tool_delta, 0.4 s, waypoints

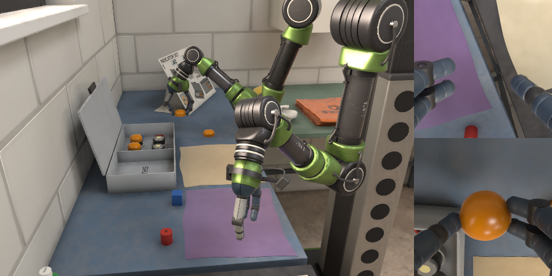R -120 493 1384, 1 100 1, 96 -1 27, 39, tips 0 -27 144, 12 29 146, -12 29 146. L 77 474 614, 0 100 0, -36 0 -93, 52, tips 0 35 146, 12 -34 146, -12 -34 146. Base. Camera 594, 0 41 91, 100 1 0

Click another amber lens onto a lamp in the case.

R358407499500499451485t500520494i500482495m500482495 L500500500500500500501t500500500i500499500m500500500 B500500500
